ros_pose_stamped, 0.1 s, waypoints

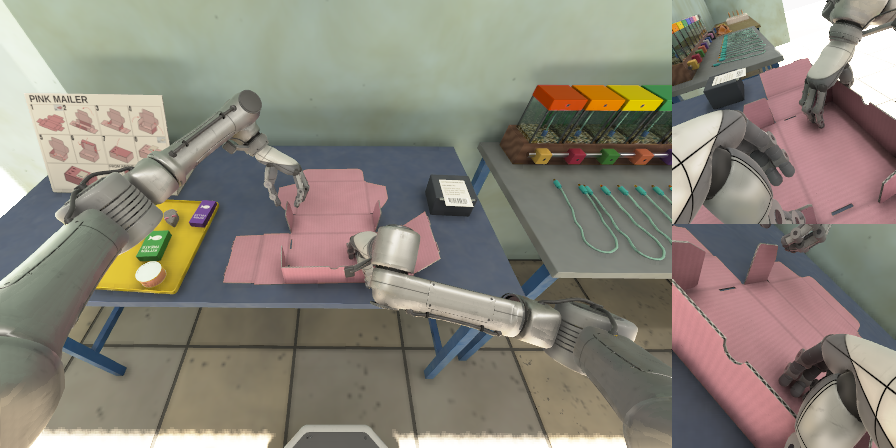R 529 -62 19, -3 -1 -100, 96 29 -3, 75, tips 11 4 134, 25 97 135, 6 94 135, -11 92 131. L 683 131 109, -34 -1 -94, -2 100 0, 34, tips 14 -26 134, 25 -76 136, 6 -76 136, -11 -77 131. Base. Head 0 48. Camera 132 0 630, 67 0 -74, 0 -100 0
right_pose: {position: {x: 0.5289, y: -0.0620, z: 0.0194}, orientation: {x: -0.597, y: -0.802, z: 0.012, w: 0.010}}
right_gripper: {position: 0.0751}
right_thumb: {thumb_x: 0.0110, thumb_y: 0.0041, thumb_z: 0.1339}
right_index: {index_x: 0.0250, index_y: 0.0973, index_z: 0.1353}
right_middle: {middle_x: 0.0060, middle_y: 0.0935, middle_z: 0.1345}
right_ring: {ring_x: -0.0111, ring_y: 0.0922, ring_z: 0.1313}
left_pose: {position: {x: 0.6826, y: 0.1313, z: 0.1094}, orientation: {x: 0.010, y: -0.985, z: 0.003, w: 0.173}}
left_gripper: {position: 0.0342}
left_thumb: {thumb_x: 0.0145, thumb_y: -0.0257, thumb_z: 0.1343}
left_index: {index_x: 0.0245, index_y: -0.0761, index_z: 0.1355}
left_middle: {middle_x: 0.0064, middle_y: -0.0761, middle_z: 0.1356}
left_ring: {ring_x: -0.0111, ring_y: -0.0770, ring_z: 0.1313}
base: {forward: 0.0000, left: 0.0000, turn_left: 0.000}
head: {pan: 0.000, tilt: 0.837}

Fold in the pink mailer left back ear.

right_pose: {position: {x: 0.5290, y: -0.0642, z: 0.0094}, orientation: {x: -0.598, y: -0.801, z: 0.028, w: 0.019}}
right_gripper: {position: 0.0772}
right_thumb: {thumb_x: 0.0110, thumb_y: 0.0031, thumb_z: 0.1339}
right_index: {index_x: 0.0251, index_y: 0.0990, index_z: 0.1355}
right_middle: {middle_x: 0.0061, middle_y: 0.0935, middle_z: 0.1356}
right_ring: {ring_x: -0.0112, ring_y: 0.0919, ring_z: 0.1313}
left_pose: {position: {x: 0.6836, y: 0.1318, z: 0.1087}, orientation: {x: 0.013, y: -0.985, z: 0.002, w: 0.171}}
left_thumb: {thumb_x: 0.0146, thumb_y: -0.0256, thumb_z: 0.1347}
left_index: {index_x: 0.0245, index_y: -0.0763, index_z: 0.1356}
left_middle: {middle_x: 0.0064, middle_y: -0.0760, middle_z: 0.1356}
base: {forward: -0.0001, left: 0.0007, turn_left: 0.001}
head: {pan: 0.003, tilt: 0.836}
